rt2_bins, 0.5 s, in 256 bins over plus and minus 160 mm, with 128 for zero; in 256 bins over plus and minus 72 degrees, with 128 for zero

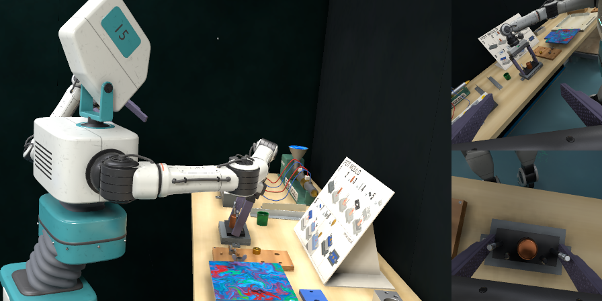R 514 -60 939, -26 14 -96, 48 88 0, 120. L 314 341 1199, 42 -77 -48, -91 -35 -22, 128. Base. Camera -412 -1364 1493, 54 82 -19, 84 -54 8

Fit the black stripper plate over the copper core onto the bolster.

0 128 128 127 128 128 128 0 128 128 128 128 128 128 0 128 128 128
